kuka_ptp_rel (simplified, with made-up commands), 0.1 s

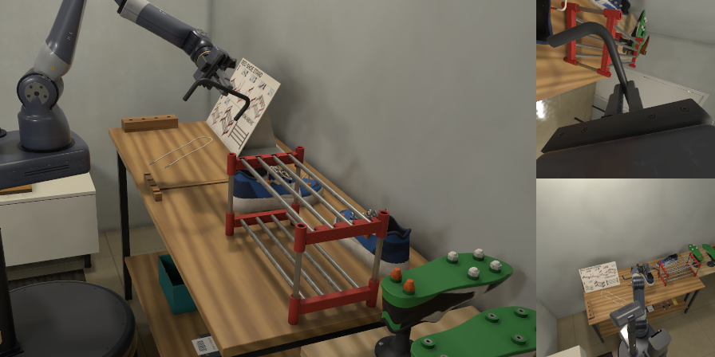R joints 28 31 87 -79 62 -7, 429 -415 349, -12 -92 -37, 43 -39 82, 12. Torso joints 517. Base. Camera -427 -1734 765, 56 73 -39, 80 -59 5

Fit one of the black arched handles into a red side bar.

PTP_REL {A1 2.36, A2 3.37, A3 -3.08, A4 -4.14, A5 0.51, A6 6.42}
GRIP(0.0)
